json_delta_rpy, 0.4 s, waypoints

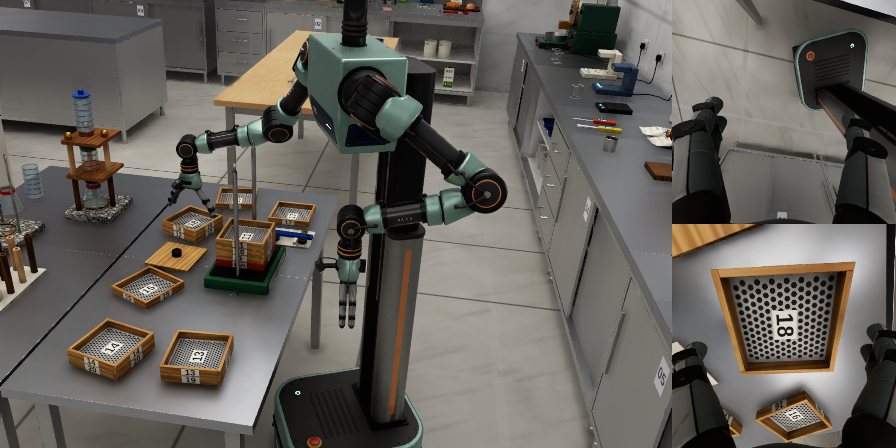R 445 -510 84, 0 -1 -100, 71 -70 0, 126, tips 0 -91 135, 12 91 136, -12 90 136. L 124 281 162, 0 0 -100, -27 -96 0, 126, tips 0 75 145, 12 -74 147, -12 -74 147. Base. Camera 564 1573 1085, -27 -85 -45, -96 28 4

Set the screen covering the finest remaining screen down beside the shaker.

{"right": {"position": {"x": 0.0, "y": -0.2, "z": -25.8}, "rotation": {"roll": 0.5, "pitch": 0.0, "yaw": -0.5}, "thumb": {"thumb_x": 0.0, "thumb_y": -0.7, "thumb_z": -0.5}, "index": {"index_x": 0.0, "index_y": 0.0, "index_z": 0.1}, "middle": {"middle_x": 0.0, "middle_y": -0.1, "middle_z": 0.1}}, "left": {"position": {"x": 0.1, "y": 0.0, "z": 0.0}}, "base": {"forward": -0.1, "left": 0.2, "turn_left": 0.0}}
